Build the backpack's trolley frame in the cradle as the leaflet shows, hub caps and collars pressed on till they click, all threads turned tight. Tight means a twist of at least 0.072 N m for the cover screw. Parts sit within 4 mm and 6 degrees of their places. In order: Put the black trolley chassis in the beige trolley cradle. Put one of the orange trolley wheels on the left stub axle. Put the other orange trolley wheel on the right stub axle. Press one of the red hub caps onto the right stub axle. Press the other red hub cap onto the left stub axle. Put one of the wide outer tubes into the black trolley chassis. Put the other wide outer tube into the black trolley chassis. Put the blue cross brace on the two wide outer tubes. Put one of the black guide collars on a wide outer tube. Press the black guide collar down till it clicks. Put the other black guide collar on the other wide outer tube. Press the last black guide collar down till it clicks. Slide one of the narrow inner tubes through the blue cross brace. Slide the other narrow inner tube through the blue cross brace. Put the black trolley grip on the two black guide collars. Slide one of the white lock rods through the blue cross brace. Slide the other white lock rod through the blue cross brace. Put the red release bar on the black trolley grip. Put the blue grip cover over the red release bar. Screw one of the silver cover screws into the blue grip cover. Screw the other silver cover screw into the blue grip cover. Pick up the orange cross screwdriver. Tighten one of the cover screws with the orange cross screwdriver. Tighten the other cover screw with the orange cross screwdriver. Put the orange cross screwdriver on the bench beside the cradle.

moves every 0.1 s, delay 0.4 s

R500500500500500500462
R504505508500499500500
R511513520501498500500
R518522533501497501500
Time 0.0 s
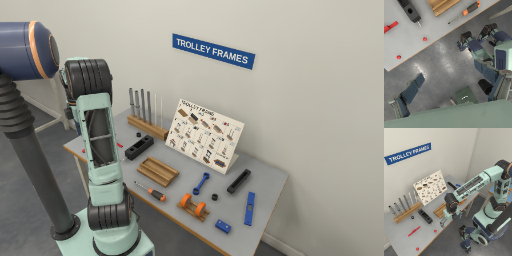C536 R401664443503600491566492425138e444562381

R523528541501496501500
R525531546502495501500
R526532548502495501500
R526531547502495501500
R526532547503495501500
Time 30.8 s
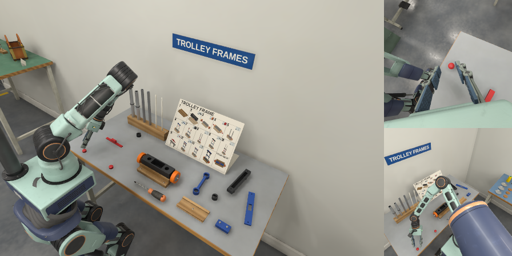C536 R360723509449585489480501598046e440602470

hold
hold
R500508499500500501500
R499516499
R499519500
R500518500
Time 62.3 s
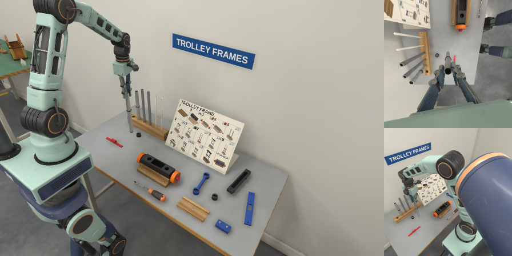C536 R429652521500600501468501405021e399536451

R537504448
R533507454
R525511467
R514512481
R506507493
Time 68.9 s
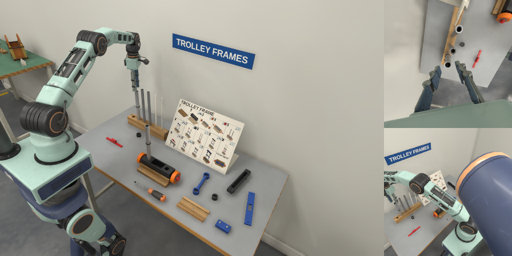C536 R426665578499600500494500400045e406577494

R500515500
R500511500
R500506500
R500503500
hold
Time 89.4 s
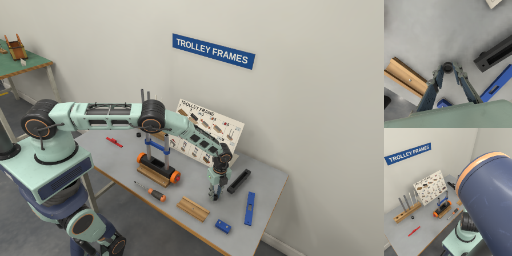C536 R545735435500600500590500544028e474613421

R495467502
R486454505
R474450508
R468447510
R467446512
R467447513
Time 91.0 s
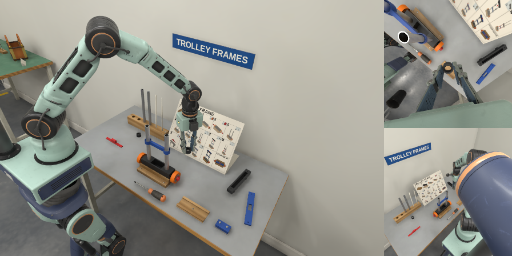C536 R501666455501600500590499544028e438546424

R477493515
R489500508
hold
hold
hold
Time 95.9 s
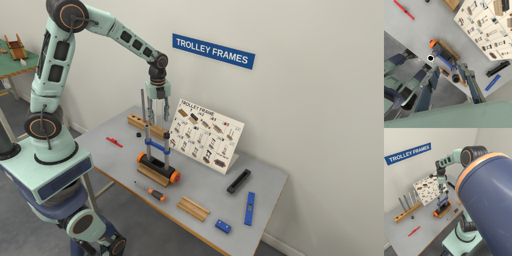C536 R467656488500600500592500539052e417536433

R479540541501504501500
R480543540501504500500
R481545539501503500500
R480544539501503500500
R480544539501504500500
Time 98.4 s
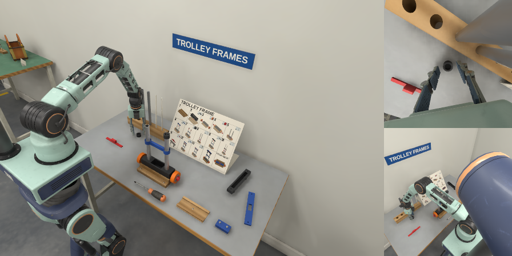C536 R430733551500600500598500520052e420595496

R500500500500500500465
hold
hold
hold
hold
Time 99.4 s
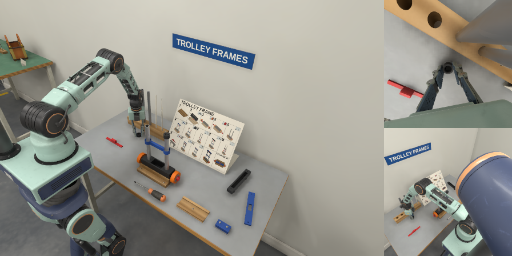C536 R430735551500600500598500520028e420596497

R504454481
R506451468
R507449462
R507449459
R508449459
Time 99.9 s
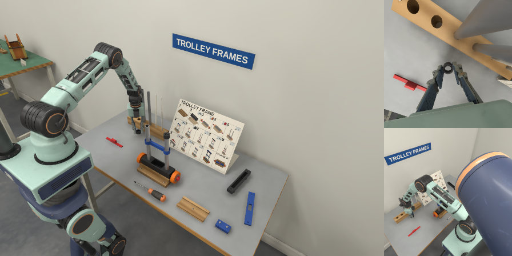C536 R431723547500600501598499520028e420584492

R508449459
R508449458
R509450458
R511451458
R514452458
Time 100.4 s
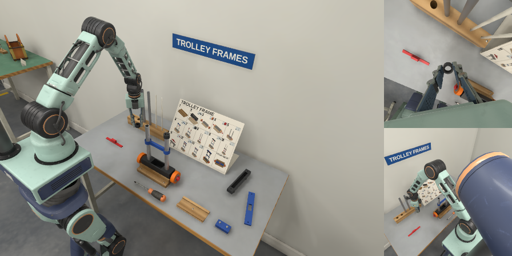C536 R436695526500600502598499520028e421556471

R519456457
R525459455
R528462454
R527467455
R522480464
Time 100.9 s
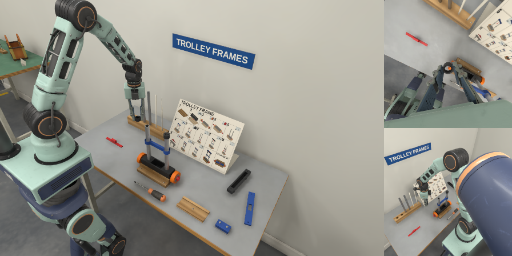C536 R445666501500600501598499520028e414538445

R516493475
R509500488
hold
R500500500
hold
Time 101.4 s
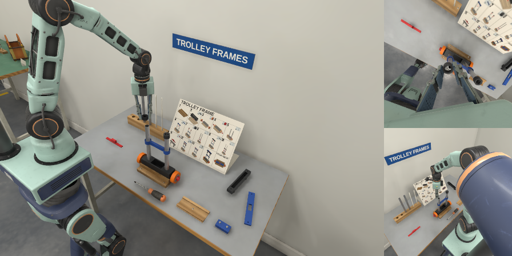C536 R458655483500600501598500520028e408532432

R500503500
R500513500
R500523500
R500522500
R500514500
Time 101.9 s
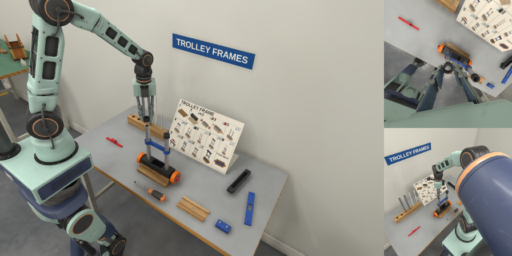C536 R458655482500600500598500520028e408532432

R500509500
R500508500
R500505500
hold
hold
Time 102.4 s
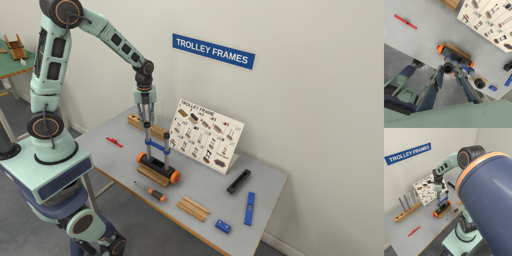C536 R458664482500600500598500520028e413535435

R500502500500500500510
hold
hold
R500500500
R500498500
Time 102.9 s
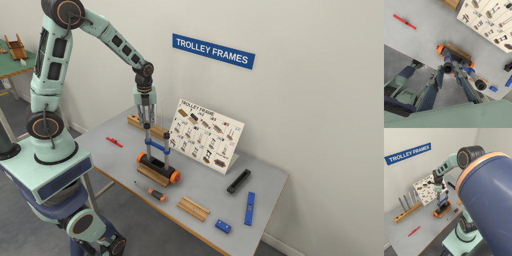C536 R458665482500600501598500520030e414535435

R500489500
R500482500
R500486500
hold
hold
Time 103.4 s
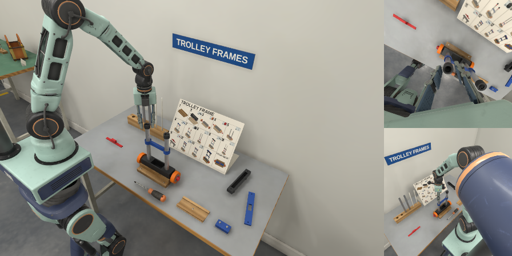C536 R458663482500600500598500520038e413534435

R500501499500500500481
R500500499
hold
hold
hold
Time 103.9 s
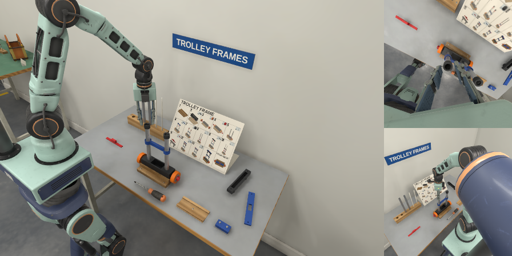C536 R458660482500600501598500520038e411534433

hold
hold
hold
R500501500
R500505500
R500510500
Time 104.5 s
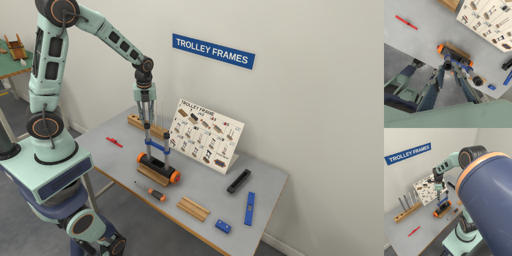C536 R458660482500600501598500520019e411534433

R500513500
R499516499
R499517499499500501500
hold
hold
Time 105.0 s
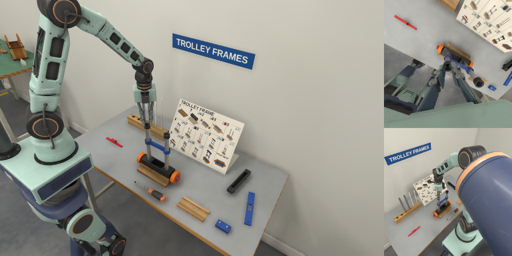C536 R458662482501600501598499520020e412534434

hold
R498500500
R497485506499500501520
R495481528
R490487549
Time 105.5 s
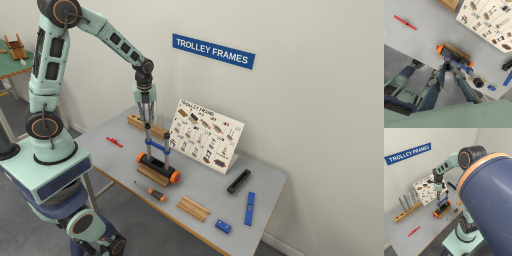C536 R458662483501600501598499520020e412534434

R489497562
R489501564
R488501563
R487499564
R487498563
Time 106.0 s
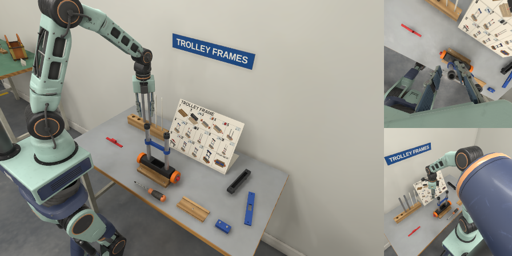C536 R454657501500600500598500520041e413536441

R488498563
R488498563
R488497564
R488497563
R489499560
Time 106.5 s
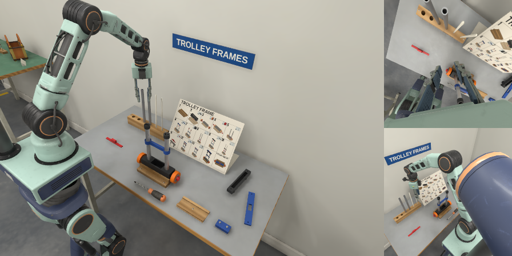C536 R444656538500600499598500520041e418547461

R492505547
R495509532
R498506516
hold
hold
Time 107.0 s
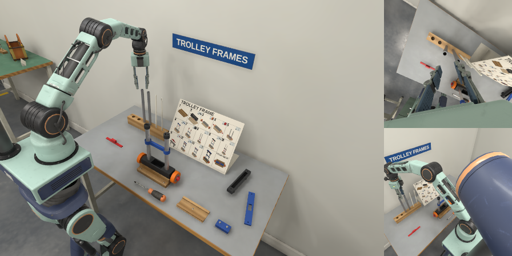C536 R437656567500600499598501520041e417567484

hold
R501507500
R501514500
R501517500
R500516500
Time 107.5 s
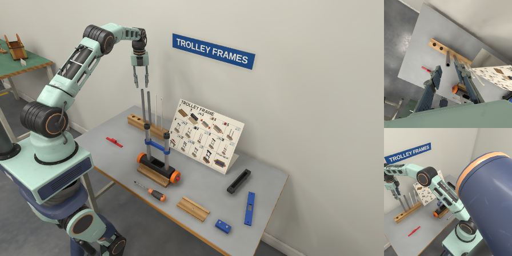C536 R437658571500600500598500520041e416571487

R500513500
R500509500
R500506500
hold
hold
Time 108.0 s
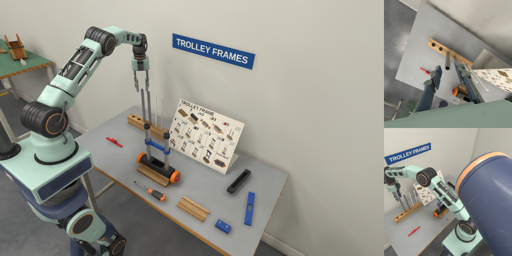C536 R437665571500600500598500520041e417573488

R500500500501500500466
hold
R500500500500500500500
hold
hold
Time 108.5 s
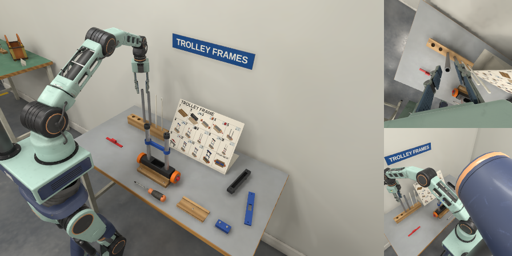C536 R437667571500600500598500520041e417573488

hold
hold
hold
hold
hold
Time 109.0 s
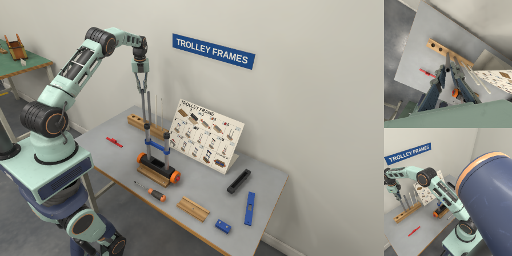C536 R437667571500600501598500520016e417573488

R500484500
R500466500
R500454500
R499452499
R500451495
R500452487
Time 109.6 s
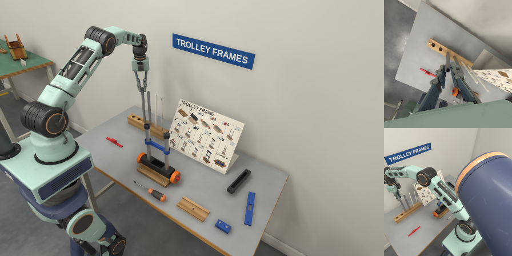C536 R437658571500600500598500520015e417571487

R501456470
R502460455
R504459449
R505457450
R506456453
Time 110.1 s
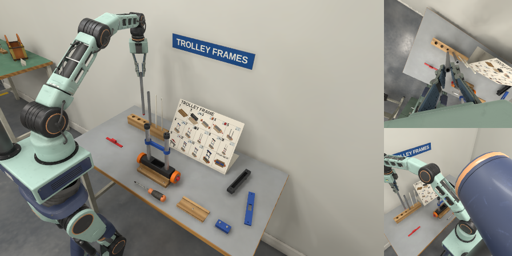C536 R437633562500600501598500520015e414560478

R507456454
R509456453
R510457453
R511461450
R513466446
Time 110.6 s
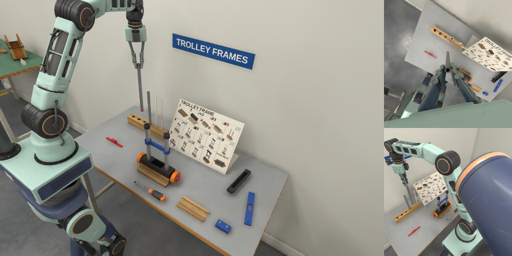C536 R441611538500600501598500520015e410540454

R515475442
R516483440
R517491439
R517496441
R513504454
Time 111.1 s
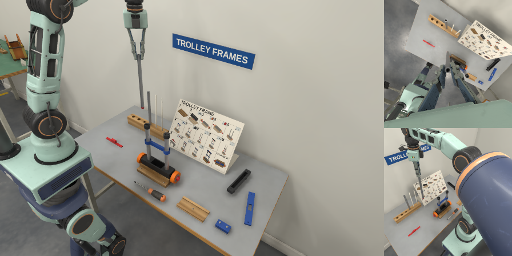C536 R450591506500600501598500520015e401532435

R508510472
R504509488
hold
hold
hold
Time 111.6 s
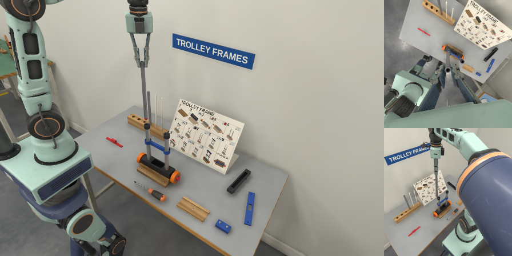C536 R458592482500600501598500520015e392529423

R500502501
R499506501
R499509500
R500510500500500499500
R500506500
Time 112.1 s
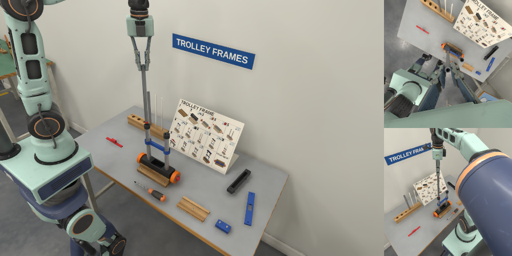C536 R458593482500600500598500520015e392529423

hold
R500500500
hold
hold
R500516500
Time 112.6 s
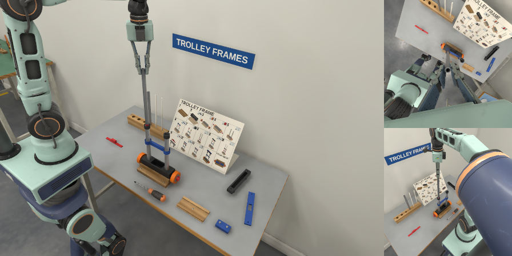C536 R458596482501600500598499520015e392528423

R500533500
R500542500
R500545500
R500546500
R500547500
R500547500
R500546500
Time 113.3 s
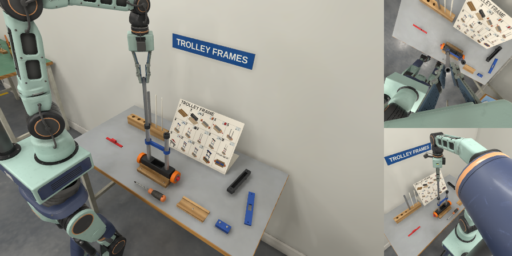C536 R458611482501600500598499520016e393529424

R500546499
R500546500
R500544500
R500541500
R500530500
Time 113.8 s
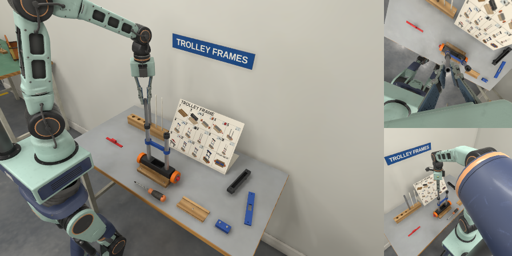C536 R458637482501600500598499520016e400530428

R499518500
R500507500
R500502499
hold
hold
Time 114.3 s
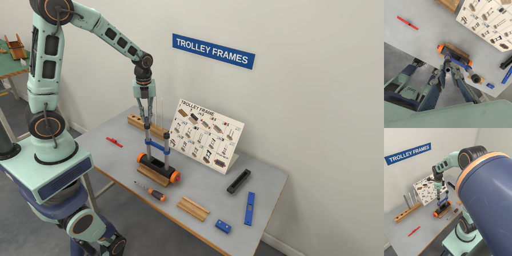C536 R458658482501600500598499520015e408533435

hold
R500500500500500500514
hold
hold
hold
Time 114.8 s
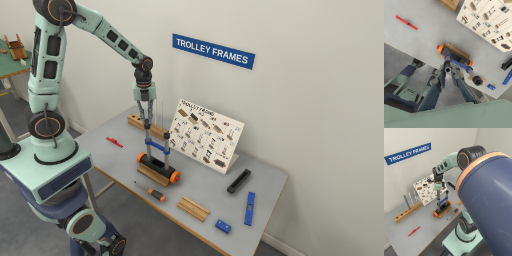C536 R458659482501600501598499520015e408533435

hold
hold
hold
R500485501
R500471504500500500510
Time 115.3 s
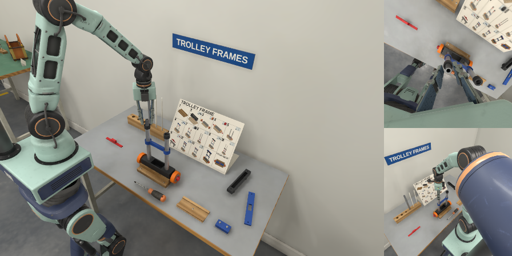C536 R458659482501600501598499520030e408533435

R497472522
R496483542
R496496555
R496503559e522514528
R495505560
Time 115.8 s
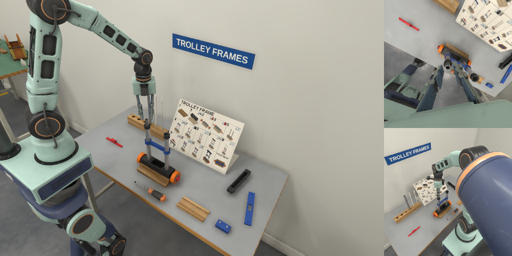C536 R457649489501600501598499520040e405532433

R495505559
R494506560
R495506560
R495505559
R495505560501500500500
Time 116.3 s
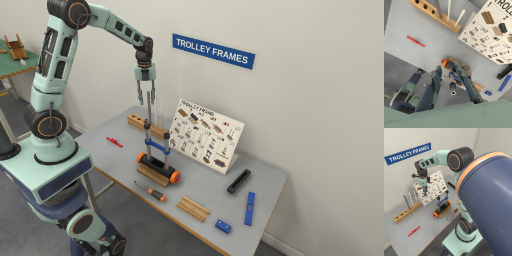C536 R453651521500600500598500520040e414540450

R495505560
R496506557
R497510544
R498513528
R500508513
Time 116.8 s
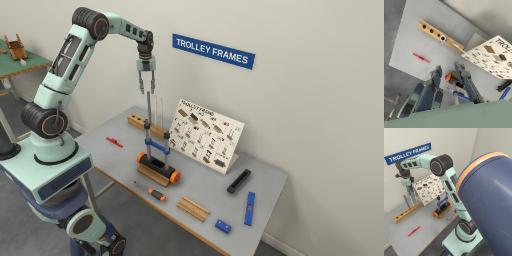C536 R449653550500600499598500520040e419556472

hold
hold
hold
R501507500
R501514500
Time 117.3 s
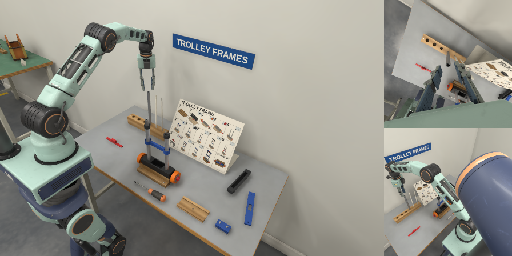C536 R447658564500600500598500520040e419568483

R500517499
R500515499
R500513500
R500510500
R500506500
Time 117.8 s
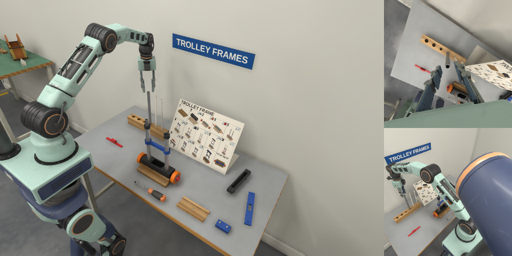C536 R447663564500600500598500520040e420568483

R500502500
hold
R500500500500500500467
hold
hold
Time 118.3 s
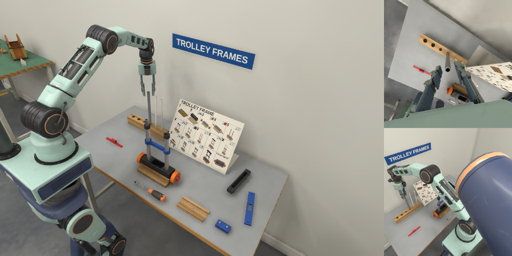C536 R447667564500600500598500520040e421570484

hold
hold
hold
hold
hold
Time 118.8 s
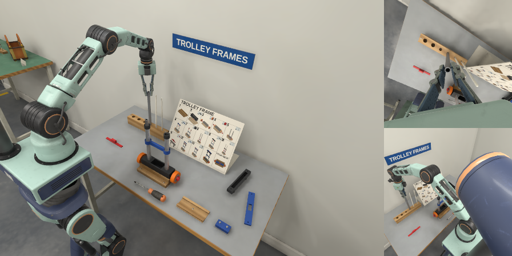C536 R447667564500600500598500520016e421570484

R500484500
R500467500
R500455500
R500453499
R500452495
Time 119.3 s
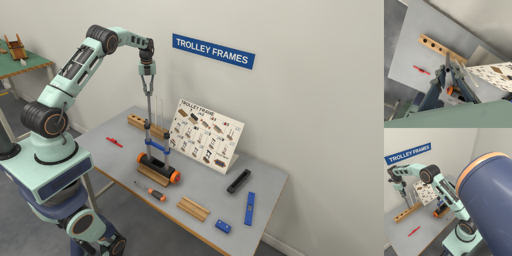C536 R447665564500600500598500520016e420569483

R501454488
R503458471
R505463455
R507463448
R508462448
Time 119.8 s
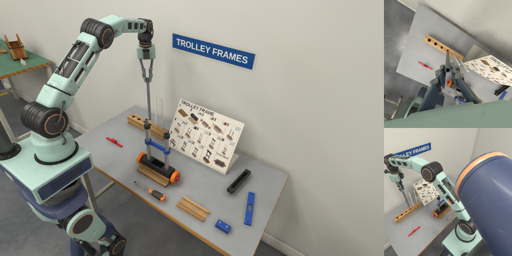C536 R448639561500600501598499520015e418561478

R511462450
R513461452
R515460452
R515461453
R517463453
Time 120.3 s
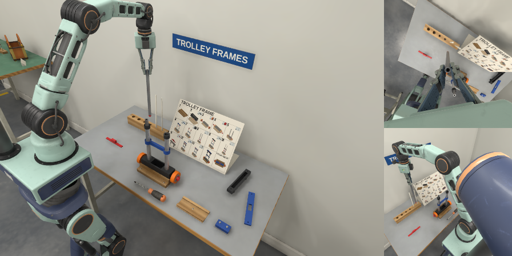C536 R454616533500600501598499520015e414542455

R519465450
R520470447
R521476445
R523484444
R524490443
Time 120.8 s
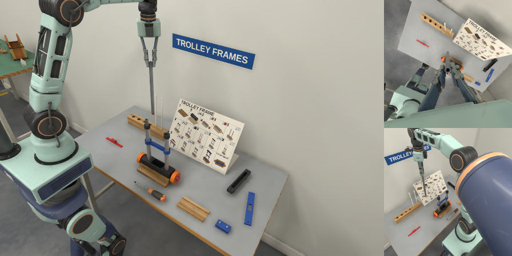C536 R463598509500600501598500520015e408534439

R525494442
R523498445
R517505458
R511510474
R505508488
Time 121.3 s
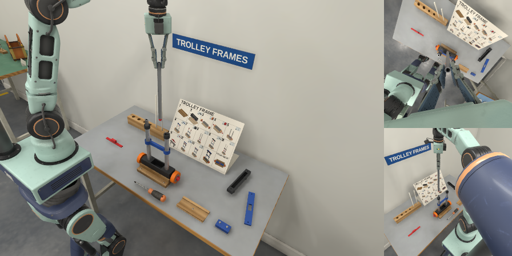C536 R477589479500600501598500520015e405531429

hold
R500500500
hold
hold
R499503501
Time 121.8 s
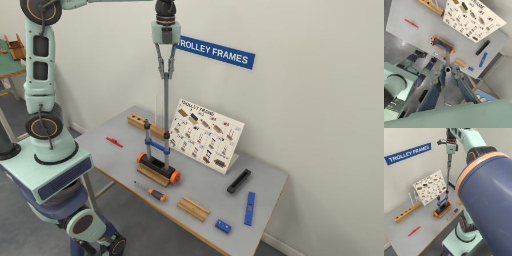C536 R483592465500600501598500520015e404531426

R499506501
R500509500500500499500
R500510500
hold
R500502500
hold
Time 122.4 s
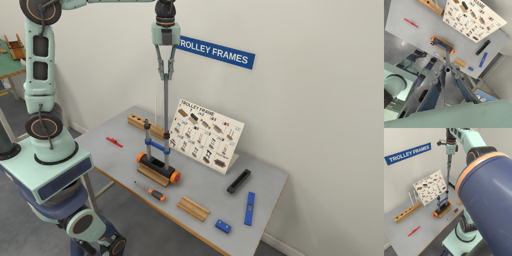C536 R483595466501600500598499520015e404531426

hold
R500516500
R500533500
R501543500
R500545500
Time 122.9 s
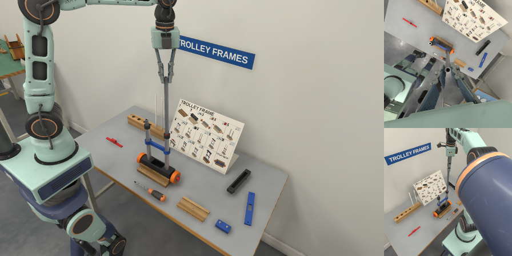C536 R483597466501600500598499520015e403531425

R500546500
R500547500
R500547500
R500546500
R500546500
